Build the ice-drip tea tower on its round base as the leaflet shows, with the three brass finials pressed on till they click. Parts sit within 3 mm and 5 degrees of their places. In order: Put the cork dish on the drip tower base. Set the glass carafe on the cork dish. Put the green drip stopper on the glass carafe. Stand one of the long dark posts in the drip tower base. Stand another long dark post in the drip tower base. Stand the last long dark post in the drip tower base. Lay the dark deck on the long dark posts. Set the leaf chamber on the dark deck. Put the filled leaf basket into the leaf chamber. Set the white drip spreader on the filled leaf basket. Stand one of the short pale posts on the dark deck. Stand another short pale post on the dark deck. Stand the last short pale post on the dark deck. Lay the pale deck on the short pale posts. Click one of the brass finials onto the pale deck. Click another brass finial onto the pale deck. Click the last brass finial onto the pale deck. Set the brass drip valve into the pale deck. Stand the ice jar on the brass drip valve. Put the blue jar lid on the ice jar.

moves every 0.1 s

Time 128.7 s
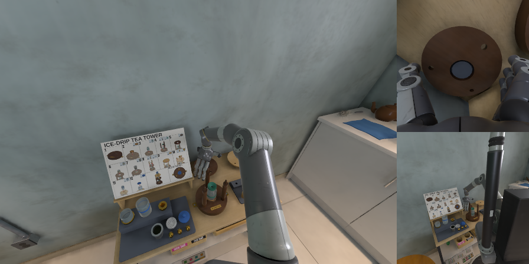C536 R513692416499600499456499410153t500394667i530604669m500604669r470604670e544575336

R500479500
R500477500
R500481500
R500487500
R500493500
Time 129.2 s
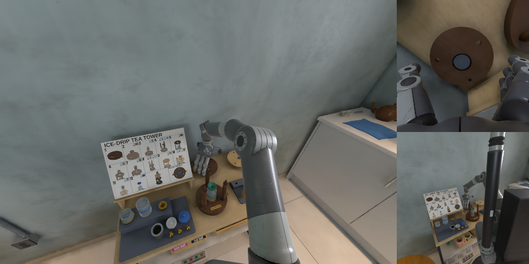C536 R513683416499600499456499410153t500394667i530604669m500604669r470604670e544570333

R500496500
hold
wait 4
R500499500
hold
R500503500
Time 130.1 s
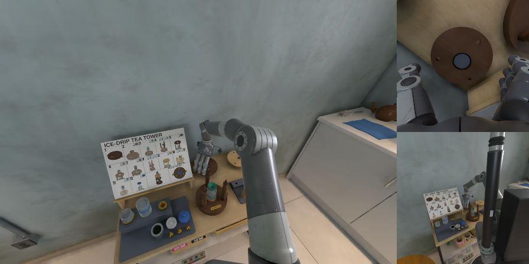C536 R513682416499600499456499410153t500394667i530604669m500604669r470604670e544570333

R500508500
R500508500
R500504499
R500501499
hold
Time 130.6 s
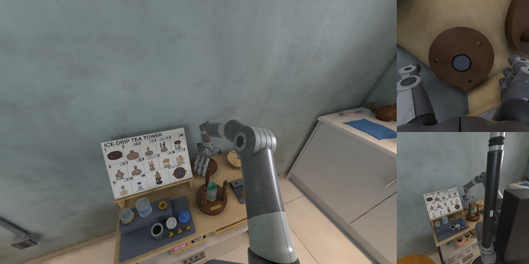C536 R513684415499600499456499410153t500394667i530604669m500604669r470604670e544571333

hold
hold
R500500500
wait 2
R500505500
R500511500
R500517500
R500519500
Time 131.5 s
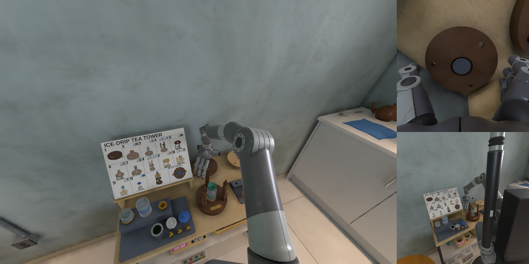C536 R513690416500600499456498410153t500394667i530604669m500604669r470604670e544573335

R500515500
R500510500
R500505500
hold
R500501500
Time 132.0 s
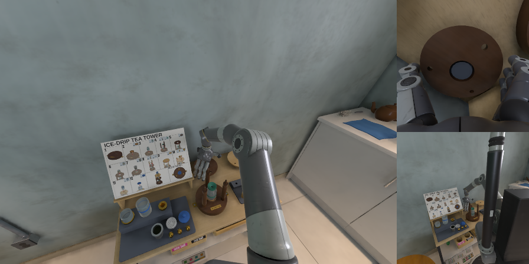C536 R513694416500600499456499410153t500394667i530604669m500604669r470604670e543576336

hold
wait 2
Rt500508506i500492506m500493505r500491506
Rt500512508i500489508m500490507r500487508
Rt500514508i500488507m500490507r500487507
Rt500501500i500485504m500501500r500487504
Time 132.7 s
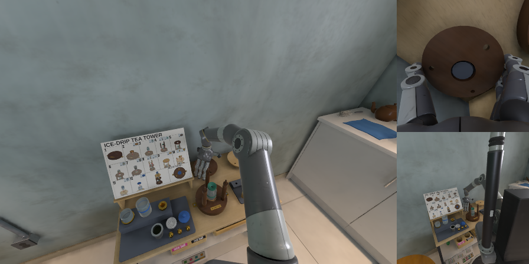C536 R513694416500600499456499410153t500400672i530594676m500600674r470593676e543576336

Rt500506503i500497501m500496501r500499500
Rt500513506i500497502m500492503r500499501
Rt500522510i500496503m500490505r500497502
Rt500523509i500491503m500490504r500493503
R500499499t500521508i500490504m500488505r500492503
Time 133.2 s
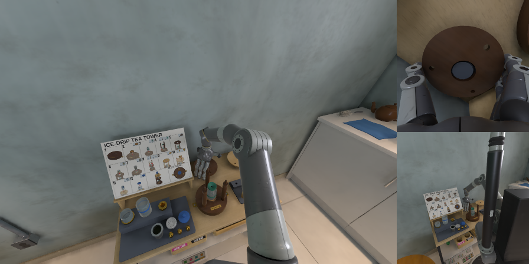C536 R513694416500600499456499410153t500402673i530594676m500599673r470593676e543576336

R500498499t500519508
R500493500i500490504m500487505
R500487500500501500500i500489504r500492503
R500480500501504500500
R500471500500508500500
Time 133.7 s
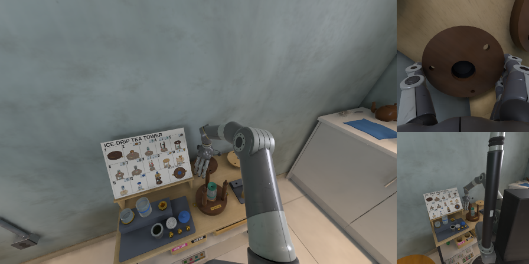C536 R513687415499600499452499412153t500402673i530593676m500598673r470592677e543573334

R500463500500511500500
R500459500500513500500
R500458500499514500500
R501458500499514500500
R503458497500514500500
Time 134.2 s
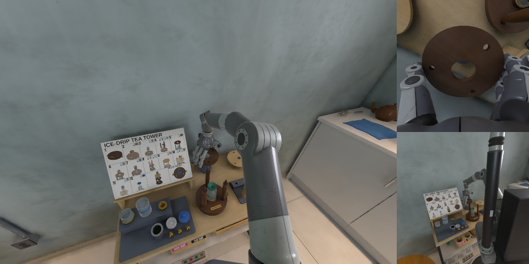C536 R513665415499600499431499428153t500402673i530593676m500598673r470592677e542563328

R504458494500514500500
R507461488499513500500
R512465483499513500500
R517471476500514500500
R520479471500514500500
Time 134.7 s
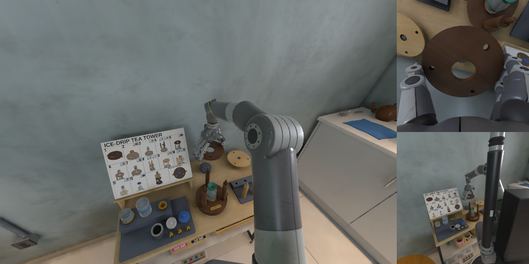C536 R519646406498600500414499449153t500402673i530593676m500598673r470592677e543551315

R520486466499514500500
R519491464499513500500
R514493461499513499500i500491504m500487506
R508493459499514499500
R500492459499514500500
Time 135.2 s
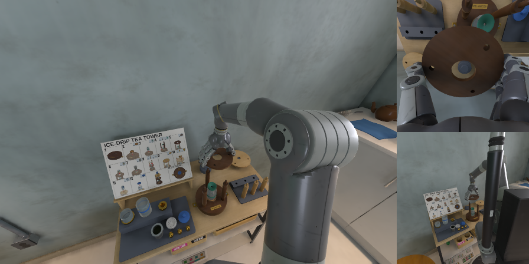C536 R527641384499600501403499474153t500402673i530594676m500598674r470592677e545537296

R494492460499513500500
R490493460499513500500
R486494460499514500500
R485501464499514500500
R487514470499513500500
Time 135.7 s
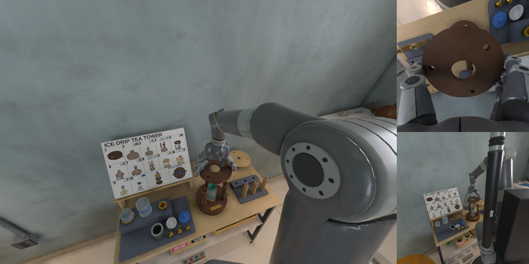C536 R520640364499600501400499501153t500402673i530594677m500598674r470592677e542530276

R492521480499510500500
R496518491499507500500
R499512498499504500500
R500506500
R500502500
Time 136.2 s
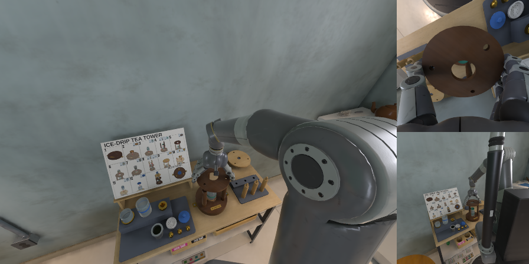C536 R519647359499600500401499510153t500402673i530594677m500598674r470592677e541530276

hold
R501500500
hold
hold
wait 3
R500503500t500518508m500485506r500493503
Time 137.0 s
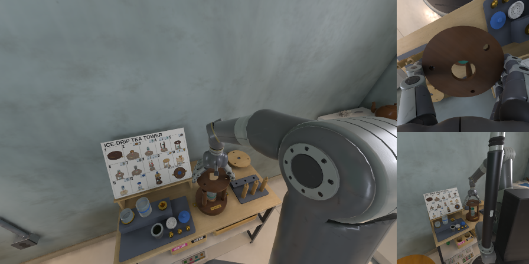C536 R519648360499600500401499510153t500402673i530594677m500598674r470592677e541530276

R501507500
R501507500
R501506500
R500508499
R500511499
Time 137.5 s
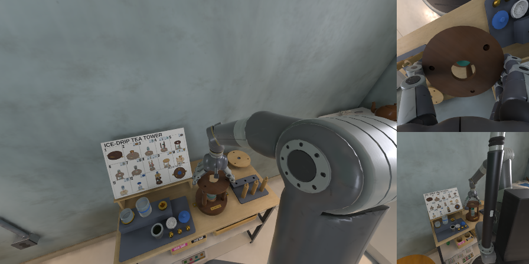C536 R519652359499600500401499510153t500401672i530593677m500598674r470592677e541531278

R500512500
R500511500501500501500
R500507500i500492503
R501503500
R500502500
